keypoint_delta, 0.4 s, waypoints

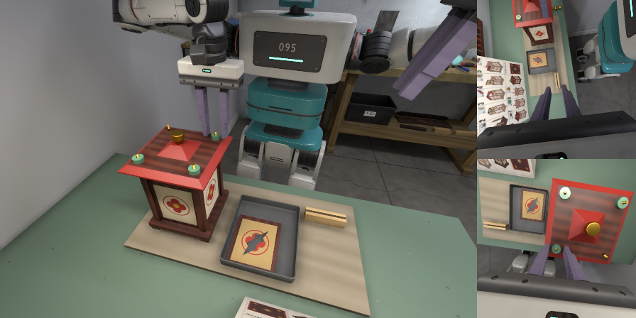R -56 287 471, 0 100 -1, -96 0 26, 36. L 297 142 385, -30 95 8, 26 0 97, 28. Base. Camera 552, 0 62 78, 100 -1 0

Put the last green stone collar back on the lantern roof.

R500496500482500505518500495 L500500500 B500500500
